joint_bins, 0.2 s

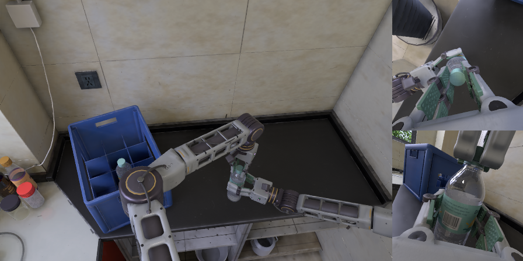R joints 47 38 -87 87 -132 -25 -173, 609 24 130, 53 85 1, 85 -53 -1, 58. L joints 88 21 -94 82 89 -84 -158, 604 14 224, -1 -1 -100, 63 78 -1, 27. Torso joints 438. Camera 55 265 1088, 66 -9 -75, -12 -99 1

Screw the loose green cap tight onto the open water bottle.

128 128 128 128 128 128 128 118 128 128 128 129 127 128 122 3 128
